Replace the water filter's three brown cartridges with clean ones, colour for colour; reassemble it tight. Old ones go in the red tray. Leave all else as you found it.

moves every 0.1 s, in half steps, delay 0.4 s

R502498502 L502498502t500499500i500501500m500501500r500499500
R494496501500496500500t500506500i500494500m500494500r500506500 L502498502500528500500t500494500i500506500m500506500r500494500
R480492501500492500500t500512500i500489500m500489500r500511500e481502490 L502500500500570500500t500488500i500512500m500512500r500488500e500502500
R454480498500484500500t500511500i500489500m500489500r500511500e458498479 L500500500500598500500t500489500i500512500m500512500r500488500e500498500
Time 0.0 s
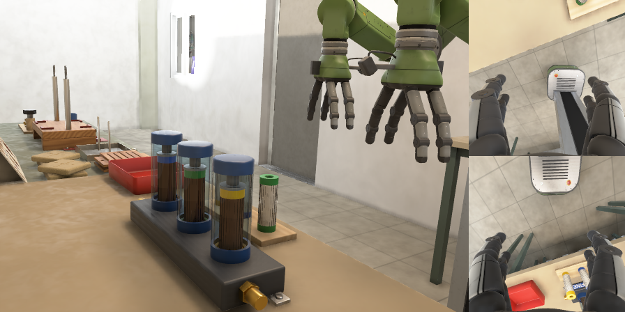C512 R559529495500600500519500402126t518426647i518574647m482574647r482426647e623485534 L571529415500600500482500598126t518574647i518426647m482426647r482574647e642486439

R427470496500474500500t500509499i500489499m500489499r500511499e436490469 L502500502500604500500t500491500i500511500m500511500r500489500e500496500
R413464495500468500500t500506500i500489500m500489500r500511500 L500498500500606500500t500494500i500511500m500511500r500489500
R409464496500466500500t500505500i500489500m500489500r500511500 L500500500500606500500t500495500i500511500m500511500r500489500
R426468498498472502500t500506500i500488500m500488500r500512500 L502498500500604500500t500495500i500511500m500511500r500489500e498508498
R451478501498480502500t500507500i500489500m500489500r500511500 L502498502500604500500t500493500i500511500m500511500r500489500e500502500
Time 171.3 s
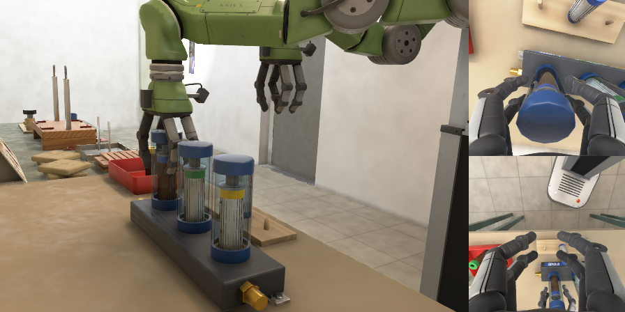C512 R526520476500600500553500415032t519476646i518524646m482524647r482476647e594484501 L472545434500600500548500412058t519537646i518463647m482463647r482537647e547474416

L502498500500610500500
L504500499500612500500
L504500499500612500500
L504500499500610500500
L502498500502610500500
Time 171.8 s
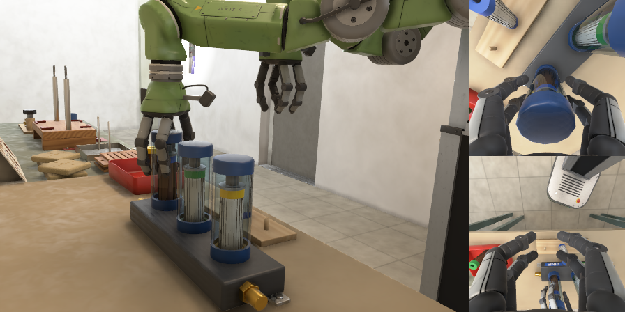C512 R526520476500600500553500415032t519476646i518524646m482524647r482476647e594484501 L472544434500600500448500414058t519537646i518463647m482463647r482537647e547478416

L502498500502610500500
L502500498500604502500
L502500498500582502500
L504498499500554500500t500497500i500503500m500503500r500497500
L504498499500528500500t500492500i500508500m500509500r500491500
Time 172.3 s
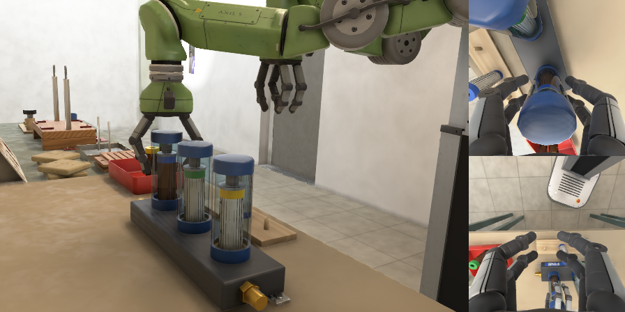C512 R526520476500600500553500415032t519476646i518524646m482524647r482476647e594484501 L472545434501600500400501502058t519537646i518463647m482463647r482537647e547481416

L502498500500510500500t500488500i500512500m500512500r500488500
Lt500494499i500509498m500509498r500492498
Lt500480494i500529490m500529490r500471490
Lt500466484i500547474m500547474r500452473
Lt500458476i500554463m500555463r500444462
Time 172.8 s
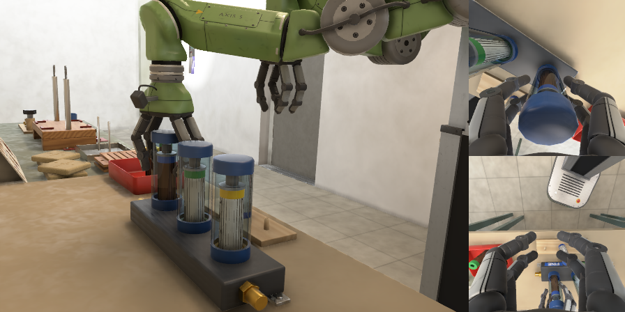C512 R526520476500600500553500415032t519476646i518524646m482524647r482476647e594484501 L472545434500600500411500546045t519530647i518469647m482469647r482531647e547482416

Lt499459477i500553464
Lm500553464
L503496497500476500500t498461478r500446463
L503494497500432502500
L503494497498400502500
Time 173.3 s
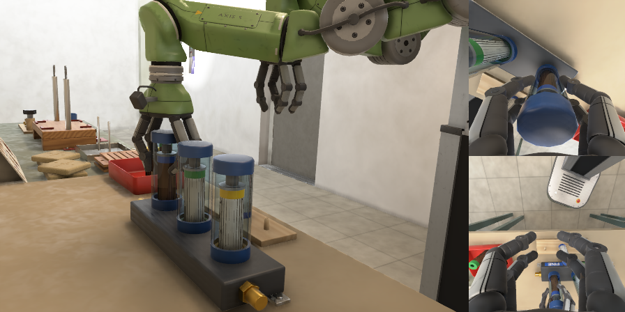C512 R526520476500600500553500415032t519476646i518524646m482524647r482476647e594484501 L472545435501600500411500546035t520525645i518475645m482475645r482526645e547482416

L503494497500390500500
L503494497500388500500
L503494497500388500500
L503494497500388500500
L503494497498388500500
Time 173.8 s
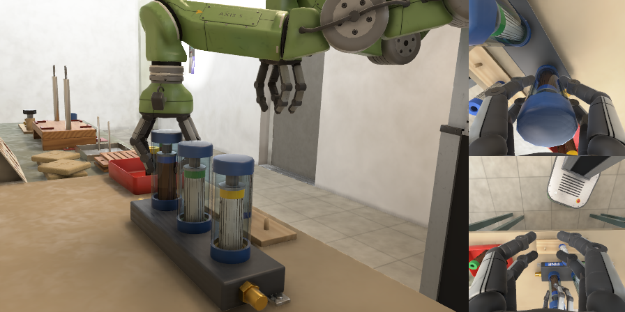C512 R526520477500600500553500415032t519476646i518524646m482524647r482476647e594484501 L472545435500600500401500483035t519526645i518475645m482474645r482526645e547480416

L503494497498388500500
L503494497500390500500
L503494497500388500500
L503494497498388500500
L503494497498390500500e496490501
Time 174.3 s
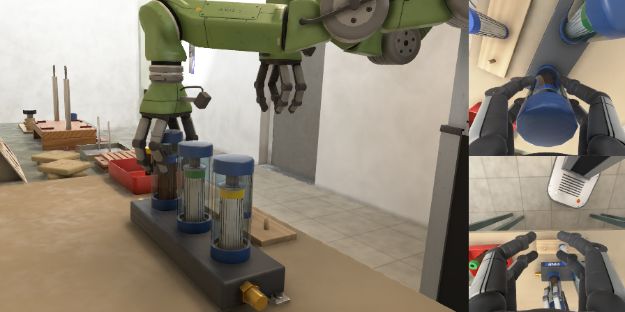C512 R526520477500600500553500415032t519476646i518524646m482524647r482476647e595484501 L472545435500600500465500406035t519525645i518474645m482474645r482526645e547476416

L503494497500390500500e496500501
L503494497500390500500
L503494497500390500500e496494501
L503494497500390500500e496498501
L503494497500390498500e496496501
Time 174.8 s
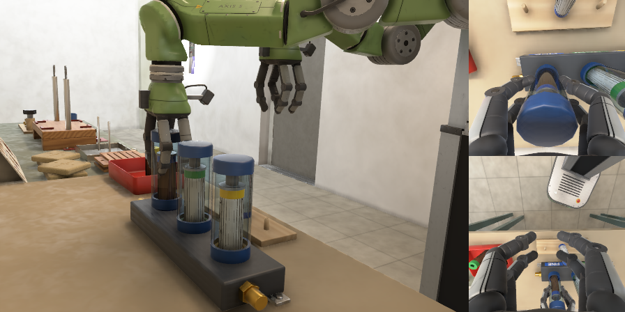C512 R526520477500600500553500415032t519476646i518524646m482524647r482476647e594484501 L472545435500600500564500423035t519525645i518474645m482474645r482526645e547474416

Re498498498 L503494497500388498500e496502501
L503494497500388500500
L503494497500390500500
L503494497500390500500
L503494497500404500500t499478492i500531487m500531487r500468487
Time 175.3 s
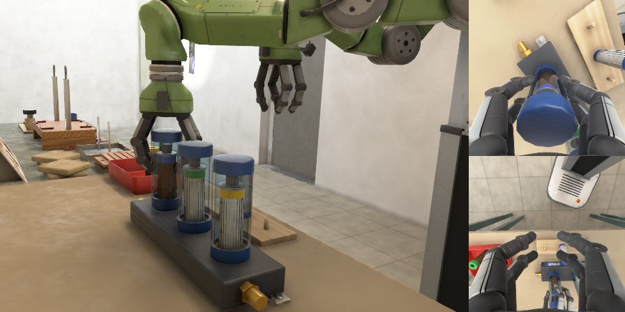C512 R526520477500600500553500415032t519476646i518524646m482524647r482476647e594484501 L472545435500600500599500517035t519525645i518474645m482474645r482526645e547474416

L503494497500426500500t500499500i500501500m500501500r500499500
L503496497502452500500t500501500i500499500m500499500r500501500
L503496497502478500500t500501500i500499500m500499500r500501500
Lt500501500i500499500m500499500r500501500
L504498499500504500500t500501500i500498500m500498500r500501500
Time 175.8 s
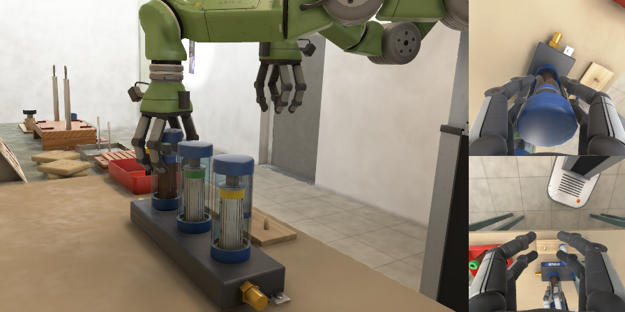C512 R526520477500600500553500415032t519476646i518524646m482524647r482476647e595484501 L472544434500600499546500589037t519526645i518474646m482473646r482527646e546470416

L504498499500532500500t499507500i500492500m500491500r500507500
L504498499500574500500t499509500i500490500r500509500
L504500499500600500500i500493500r500507500
L502500500500610500500t500503501i500497501r500503501
L502500500500610500500t500500501m500499501
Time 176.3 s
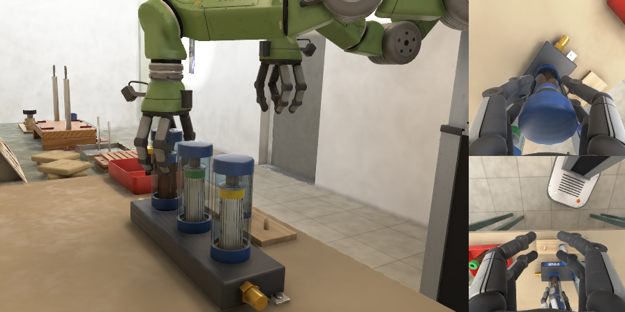C512 R526520476500600500553500415032t519476646i518524646m482524647r482476647e594484501 L472544434500600500546500589045t519531646i518469646m482469646r482531646e546469416

L502498500502610500500r500499500
L502498500502612500500
L502498498500610500500
L504500499500610500500
L502500500500610500500
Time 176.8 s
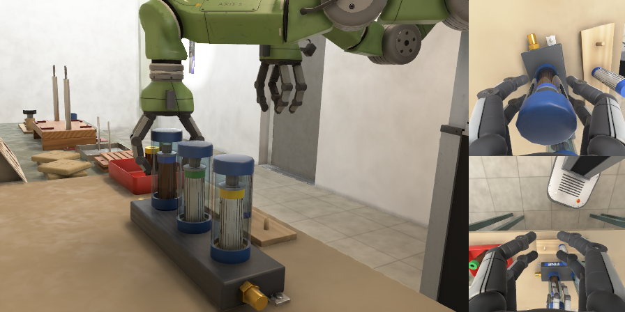C512 R526520476500600500553500415032t519476646i518524646m482524647r482476647e594484501 L472544434500600500600500509059t519537647i518463647m482463647r482538647e547473416

L502500500500612500500
L502498500502612500500
L504498499502610500500
L502498498500610502500
L502500498500610500500
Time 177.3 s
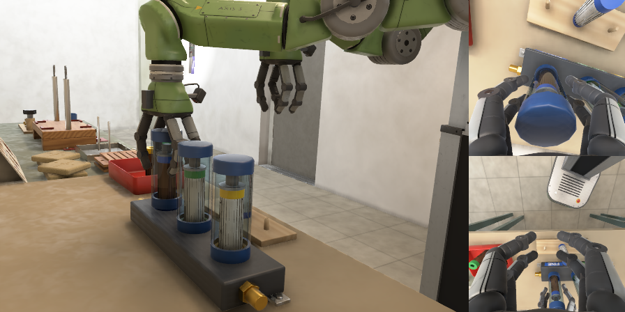C512 R526520476500600500553500415032t519476646i518524646m482524647r482476647e594484501 L472545434500600500557500418059t519537647i518463647m482463647r482536647e547477416

L504498499500610500500
L502498500500610500500
L504500499500610500500
L502498500500610502500
L504500499500610500500
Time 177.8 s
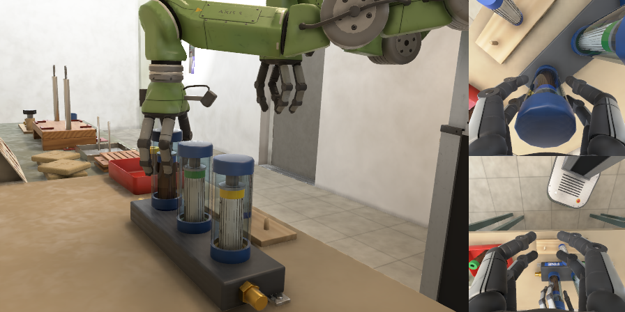C512 R526520476500600500553500415032t519476646i518524646m482524647r482476647e594484501 L472544434500600500457500410059t519537647i518463647m482463647r482536647e547480416

L504500499500610500500
L502498500500610500500
L502498500500596500500
L502498500500568500500
L502498498500540500500t500494500i500506500m500506500r500494500
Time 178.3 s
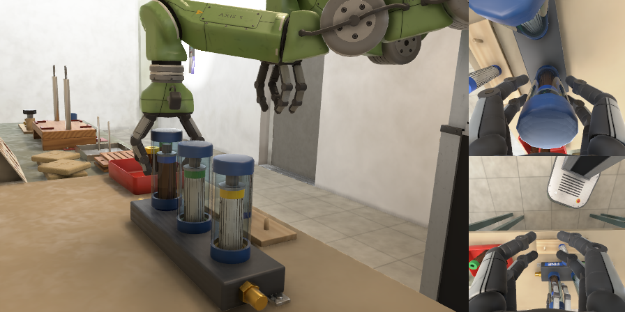C512 R526520476500600500553500415032t519476646i518524646m482524647r482476647e594484501 L472545434500600500400500491059t519537647i518463647m482463647r482537647e547483416

L502500500500518500500t500489500i500511500m500511500r500489500
Lt500491500i500508500m500508500r500492500
Lt500488497i500518496m500518496r500483496
L503498497t500474490i500537484m500537484r500462484
Lt500460479i500553467m500554466r500446466
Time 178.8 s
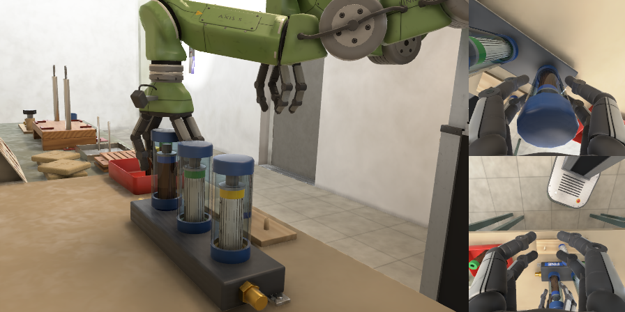C512 R526520476500600500553500415032t519476646i518524646m482524647r482476647e594484501 L472545434501600499411501546049t519532647i518467647m482467647r482532647e547484416

Lt499458476i500554462m500555462r500444461
L502496498500476502500i500554463
L503494497500432502500t499461478i500553464m500553464r500445463
L503494497500400500500
L502494498500390500500i500553465r500446464
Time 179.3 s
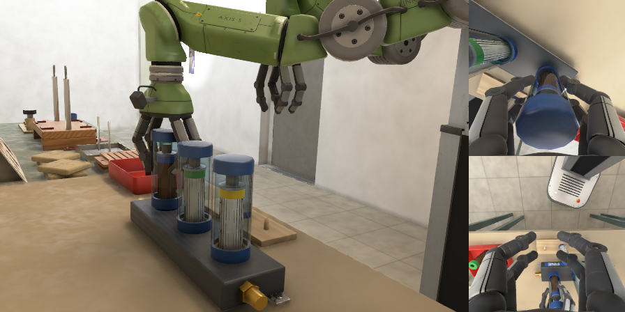C512 R526520477500600500553500415032t519476646i518524646m482524647r482476647e594484501 L472545434500600500411501546035t520525645i518474646m482475646r482527646e547485416

L503494497500388500500
L503494497500390502500
L503494497498390500500t498462479i500552465m500552465
L503494497498388500500
L503494497500390500500
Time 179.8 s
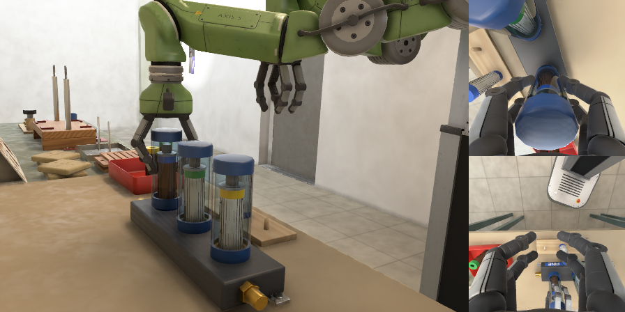C512 R526520477500600500553500415032t519476646i518524646m482524647r482476647e595484501 L472545435501600500407501463035t520525645i518474646m482474646r482526645e547482416

L503494497500390500500
L503494497498388500500
L503494497498390500500
L503494497500390500500e496488501
L503494497500388500500
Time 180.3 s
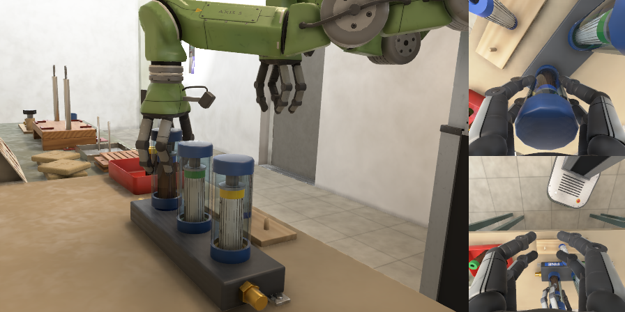C512 R526520476500600500553500415032t519476646i518524646m482524647r482476647e595484501 L472545435500600501486501401035t519525645i518474645m482474646r482526645e547478416

L503494497498388500500
L503494497498390498500e494486501
L503494497500390498500e494496501
L503494497500390500500
L503494497500388500500e498496500
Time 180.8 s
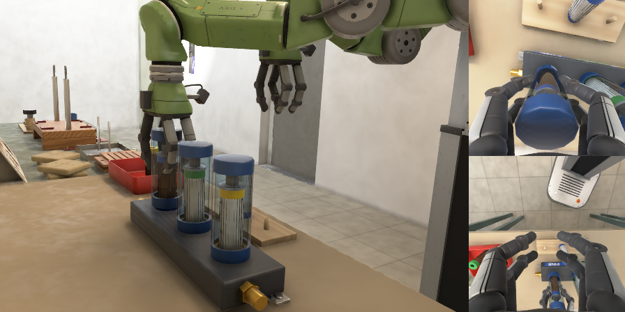C512 R526520477500600500553500415032t519476646i518524646m482524647r482476647e595484501 L472545435500600500579500438035t519525645i518474645m482474646r482526645e547475416

L503494497500390500500
Re498498498 L503494497500390500500e496498499
Re498496498 L503494497500390500500e496502499
L503494497502402500500t499479492i500531487m500531487r500468487
L503494497502426500500t500499500i500501500m500501500r500499500e496494499
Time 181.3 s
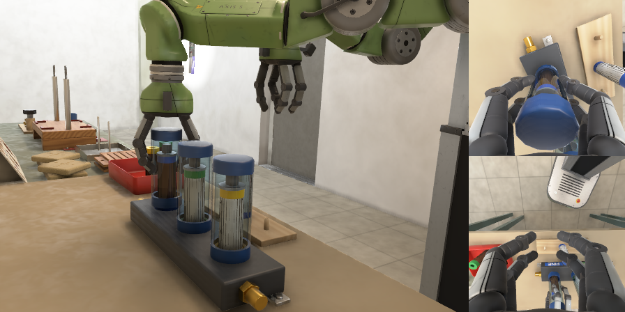C512 R526520477500600500553500415032t519476646i518524646m482524647r482476647e594484501 L472545435500600500593500537035t519525645i518474645m482474646r482526645e547474416

L503494497500454500500t500501500i500499500m500499500r500501500
L503496497500478500500t500501500i500499500m500499500
Lt500501500i500499500m500499500r500500499
L504498499500504500500i500498500m500498500r500501500
L504498499500532500500t499507500i500491500m500491500r500507500
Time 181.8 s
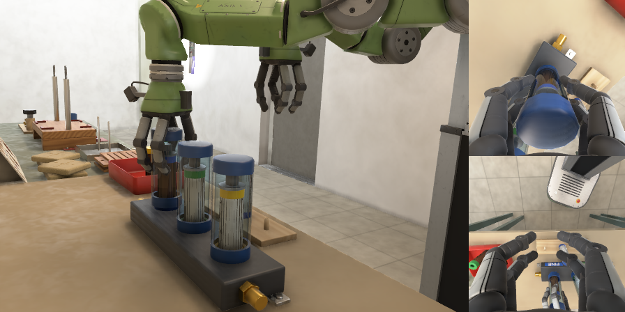C512 R526520476500600500553500415032t519476646i518524646m482524647r482476647e595483501 L472544434500600500540500592040t520528646i518472646m482472646r482529646e547473416

Re498498498 L504498499500574500500t499509500i500490500m500491500r500509500e498516498
L504500499502602500500t499510500i500493500m500493500r500507500
L502500500502610500500t499503500m500497500r500503500
L502500498500610500500
L502498500500610500500i500500501
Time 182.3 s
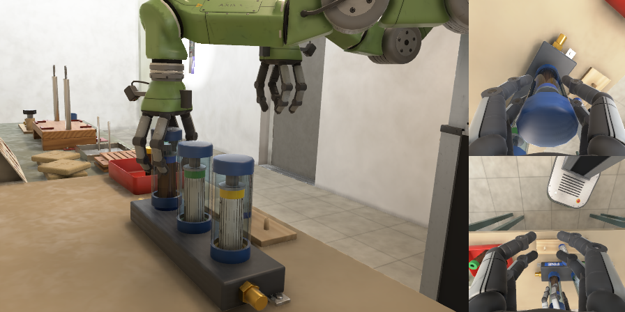C512 R526520476500600500553500415032t519476646i518524646m482524647r482476647e595483501 L472544434500600500561500579053t519534646i518465646m482466646r482534646e547475416

L502498500500610500500
L502500500500610500500
L502498500500610500500i500501500
L504498499500610500500
Re498498500 L502498500500612500500e500518500
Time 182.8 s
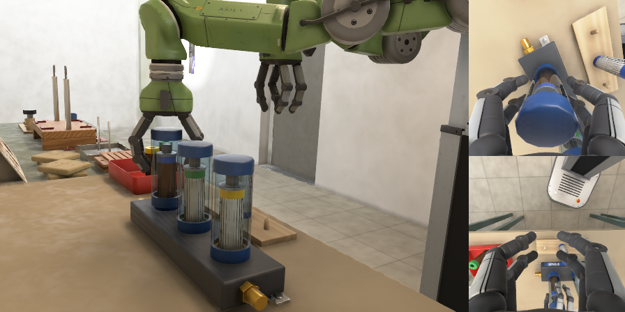C512 R526520476500600500553500415032t519476646i518524646m482524647r482476647e595483501 L472544434500600500599500488060t518538646i518462647m482463646r482537646e547478416

L502500500500612500500
L502498500500610500500
L504500499500610500500
L502498500502610500500
L503500497500610500500
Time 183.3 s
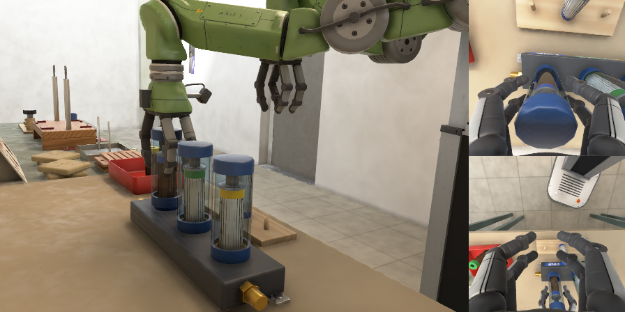C512 R526520476500600500553500415032t519476646i518524646m482524647r482476647e595483501 L472544434500600500538500408059t518538646i518463647m482463646r482537646e547482416

L502498498500610500500
L502500500500610500500
L502498500500612500500
L504500499500610500500
L502498500500610502500
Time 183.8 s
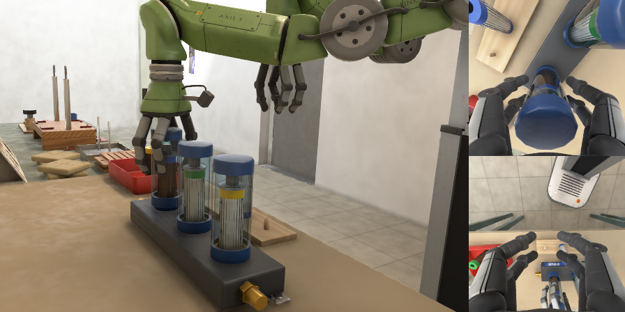C512 R526520476500600500553500415032t519476646i518524646m482524647r482476647e595483501 L472545434500600500440500420059t518538646i518463647m482463646r482537646e547485416

L504498499500610500500
L502498500500594500500
Re498498498 L502500500500566500500e498512498
L502500500500540500500t500495501i500506500m500505501r500495501
L502498500500520500500t500489501i500511500m500511501r500489501
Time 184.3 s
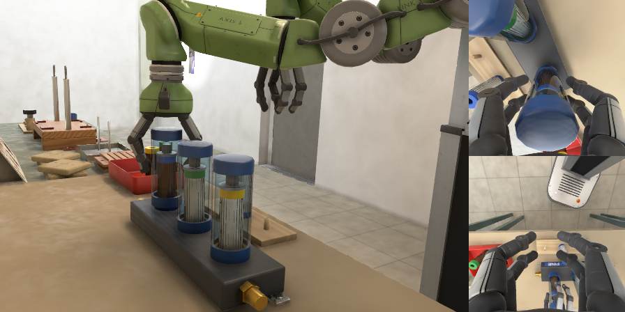C512 R526520476500600500553500415032t519476646i518524646m482524647r482476647e595483501 L472545434500600500401500513059t518538646i518463647m482463646r482537646e547487416

Lt500488500i500512500m500512500r500488500
Lt500495499i500508499m500508499r500492499
Lt500481493i500528490m500527490r500472490
Lt500465484i500547474m500548474r500453474
Lt500457476i500556461m500556461r500443461
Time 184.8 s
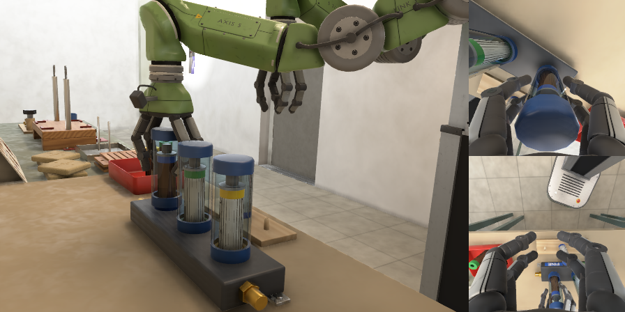C512 R526520476500600500553500415032t519476646i518524646m482524647r482476647e595483501 L472545434500600500412501547043t518530647i518471647m482471647r482530647e547489416

Lm500554463
L502494498500492502500t499460478r500445463
L503494497500454502500t499463481i500552466m500551467r500448467
L503494497500412500500t499468486i500546474m500545475r500454475
L503494497500394500500t499468485r500453474
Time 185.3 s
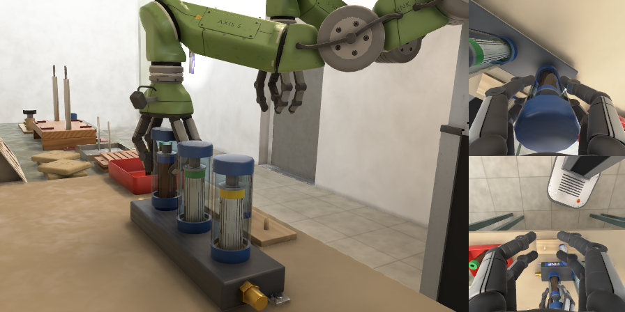C512 R526520476500600500553500415032t519476646i518524646m482524647r482476647e595483501 L472545434500600500411501546036t519526645i518474646m482474646r482527646e547489416

L503494497500390502500t499464482i500551468m500550469r500449469
L503494497500390502500t499460478i500554462m500554463r500445463
L503494497500388500500
L503494497500388500500
L503494497498390500500
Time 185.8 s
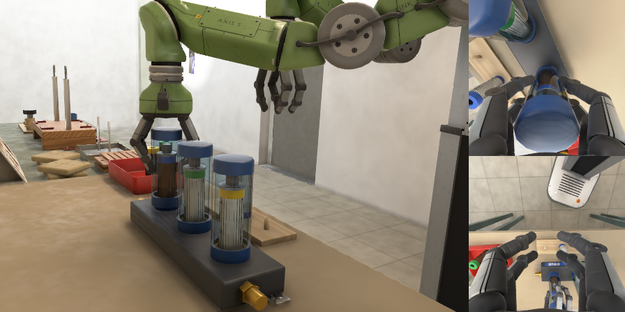C512 R526520477500600500553500415032t519476646i518524646m482524647r482476647e595483501 L472545435500600500404500473036t519526645i518474646m482474646r482527646e547487416

L503494497498390500500
L503494497500388500500e498492500
L503494497500390500500
L503494497498390500500
L503494497498388500500
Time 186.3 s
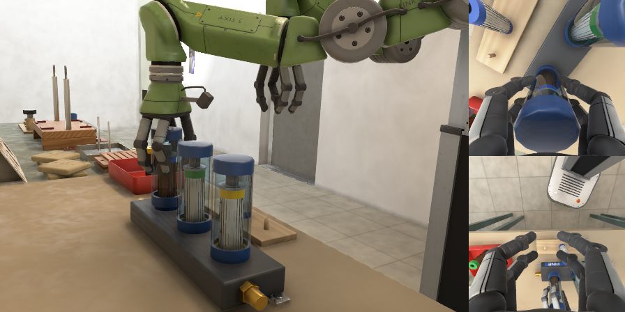C512 R526520477500600500553500415032t519476646i518524646m482524647r482476647e595483501 L472545435500600500475500403036t519526645i518474646m482474646r482527646e547484416

L503494497500388500500
L503494497500390500500e496488501
L503494497500390500500
L503494497500390500500
L503494497500390498500
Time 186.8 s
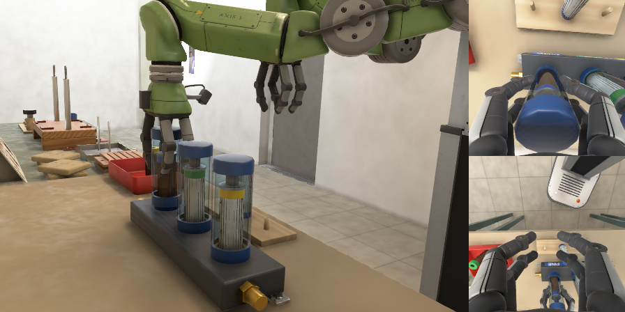C512 R526520477500600500553500415032t519476646i518524646m482524647r482476647e595483501 L472545435500600500572500431036t519526645i518474646m482474646r482526646e548482416

L503494497500390498500e494486501
L503494497500390500500
L503494497500388500500
L503494497500392500500
L503494497500412500500
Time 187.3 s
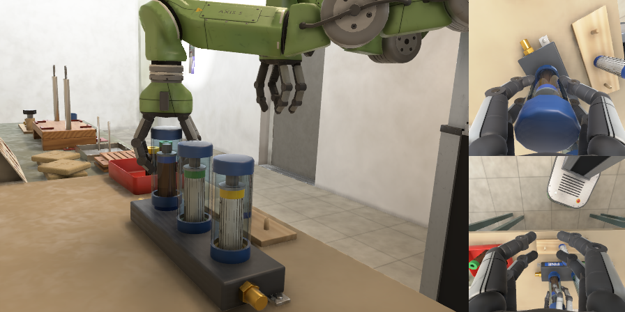C512 R526520477500600500553500415032t519476646i518524646m482524647r482476647e595483501 L472545435500600500596500527036t519526645i518474646m482474646r482527646e547479416

L504496499500438500500
L504496499500468500500
L502492500
L502490500500498500500
L502490500
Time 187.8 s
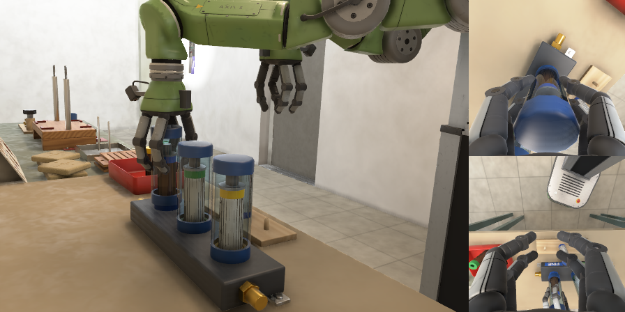C512 R526520476500600500553500415032t519476646i518524646m482524647r482476647e595483501 L472544434500600500541500591036t519526645i518474646m482474646r482527646e547475416

L504492499
hold
hold
hold
hold
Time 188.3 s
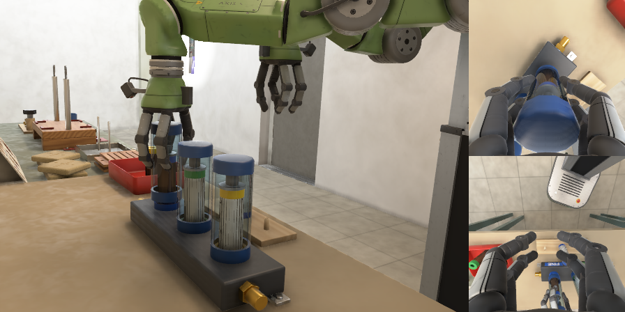C512 R526520476500600500553500415032t519476646i518524646m482524647r482476647e595483501 L472542434500600500537500593036t519526645i518474646m482474646r482527646e547474416

Lt499461479i501554462m501554463r501446463
L502500500i501554462m501554463r501446463
Li501554462m501553463r501446463
L504500499i501554462m501553463r501446463
Li501554462m501553463r501446463
Li501554462m501553464r501446463
L502494500i501554462m501553464r501446463e496484499
L502480500i501554462m502553464r501446463e496480499
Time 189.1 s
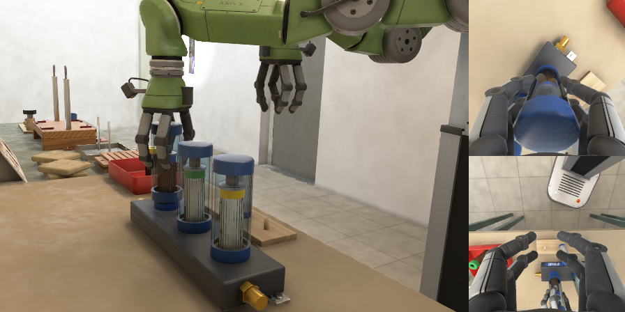C512 R526520476500600500553500415032t519476646i518524646m482524647r482476647e595483501 L472543434500600500537500593036t519526645i518474646m482474646r482527646e547474416

L502462500i502554462m502553464r502446463e498482498
L504442499i502554462m502553464r502446463e500478498
L502420498i502554462m502553464r502446463e498470498
L502410500i502554462m502553464r502446463e494474499
L502410498i502554462m502553464r502446463
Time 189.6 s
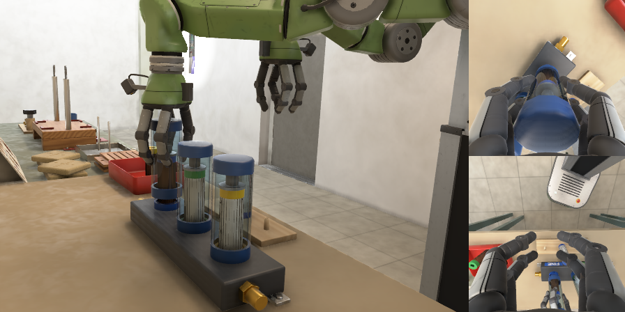C512 R526520476500600500553500415032t519476646i518524646m482524647r482476647e595483501 L472539434500600500537500593036t519526645i518474646m482474646r482527646e547471416

L504416491i502554462m502553464r502446463
R500500498 L507424478i502554462m502553464r502446463
R492500492 L512448454i502554462m502553464r502446463
R481502480e469512491 L517470429i502554462m502553464r502446463
R461506464e447518481 L521488409502500498500i502554462m502553464r502446463e508500480
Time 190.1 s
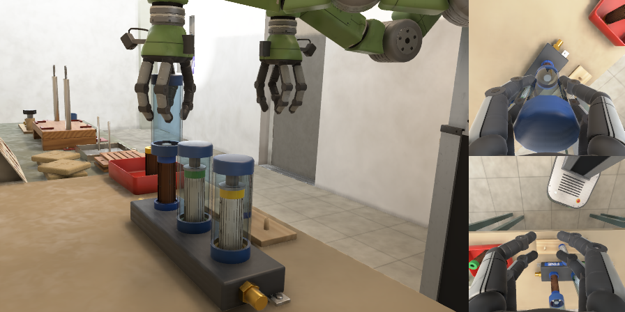C512 R526520476500600500553500415032t519476646i518524646m482524647r482476647e595482501 L472517434499600500537501593036t519526645i518474646m482474646r482527646e548463416

R441508450e462508486 L522496397i502554462m502553464r502446463e519512455
R430508442 L523498392i502554462m502553464r502446463e522512454
R425510439 L525500394i502554462m502553464r502446463e523506456
R425508441 L525500394i502554462m502553464r502446463
R425510441 L526498396i502554462m502553464r502446463
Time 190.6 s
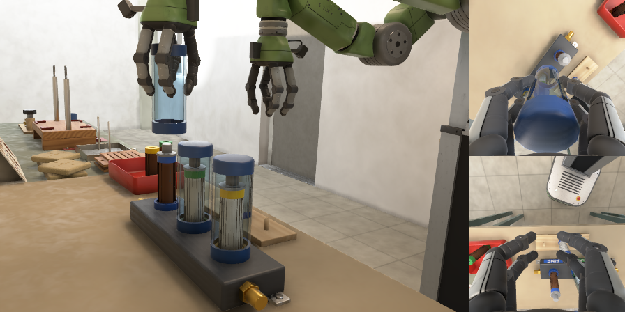C512 R518522470500600500553500415032t519476646i518524646m482524647r482476647e585484498 L476509414500600500537500593036t519526645i518474646m482474646r482527646e552462406

R425510441 L526496396i502554462m502553464r502446463
R425510441 L524500398i502554462m502553464r502446463
R425510441 L521504413i502554462m502553464r502446463
R425510441 L516510435i502554462m502553464r502446463
R428508444 L510518463i502554462m502553464r502446463
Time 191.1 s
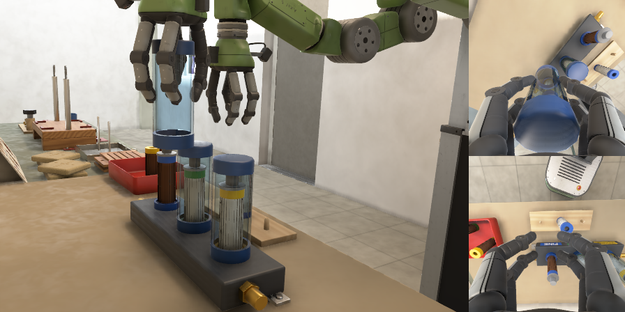C512 R497525453501600501553500415032t519476646i518524646m482524647r482476647e562484486 L483509385500600501537499593036t519526645i518474646m482474646r482527646e558463395

R433508449 L505524485i502554462m502553464r502446463
R453506463 L504516499i502554462m502553464r502446463
R470502478 Li502554462m502553464r502446463
R488500492 Li502554462m502553464r502446463
Li502554462m502553464r502446463
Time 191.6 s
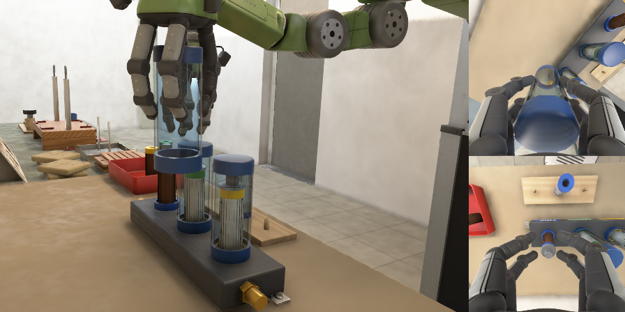C512 R476528437501600501553500415032t519476646i518524646m482524647r482476647e542481474 L486514369500600501537499593036t519526645i518474646m482474646r482527646e559466389

Li502554462m502553464r502446463
Li502554462m503553464r502446463
Li502554462m503553464r503446463
Li503554462m503553464r503446463
Li503554462m503553464r503446463
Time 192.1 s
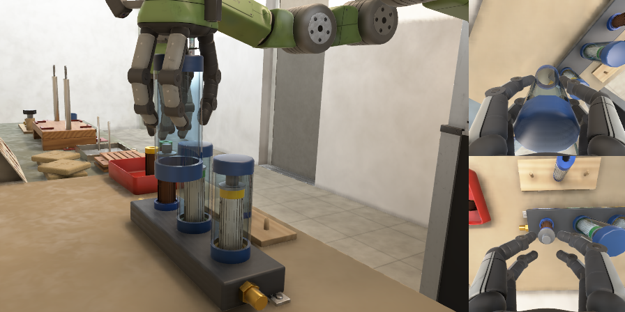C512 R472529434500600500553500415032t519476646i518524646m482524647r482476647e538480471 L486514369500600500537500593036t519526645i518474646m482474646r482527646e559466389

L503498503i503554462m503553464r503446463
R502498502 Lt498461480i503554462m503553464r503446463
Li503554462m503553464r503446463
Li503554462m503553464r503446463
Li503554462m503554464r503446463
